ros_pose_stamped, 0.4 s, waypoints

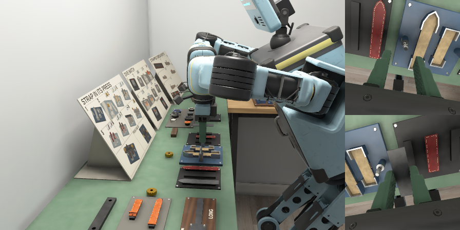R 384 -18 94, 0 0 -100, -4 -100 0, 23. L 384 155 104, 0 -1 -100, -4 -100 1, 35. Base. Camera 379 1186 500, 10 -95 -30, -100 -10 -2
right_pose: {position: {x: 0.3835, y: -0.0178, z: 0.0941}, orientation: {x: -1.000, y: 0.021, z: 0.000, w: 0.001}}
right_gripper: {position: 0.0234}
left_pose: {position: {x: 0.3840, y: 0.1550, z: 0.1035}, orientation: {x: 1.000, y: -0.019, z: 0.000, w: 0.003}}
left_gripper: {position: 0.0355}
base: {forward: 0.0000, left: 0.0000, turn_left: 0.000}

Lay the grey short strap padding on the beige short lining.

right_pose: {position: {x: 0.3876, y: 0.0589, z: 0.0925}, orientation: {x: -1.000, y: 0.021, z: 0.000, w: 0.000}}
right_gripper: {position: 0.0204}
left_pose: {position: {x: 0.3757, y: 0.2447, z: 0.0803}, orientation: {x: 1.000, y: -0.019, z: -0.001, w: 0.002}}
base: {forward: 0.0000, left: 0.0001, turn_left: 0.000}
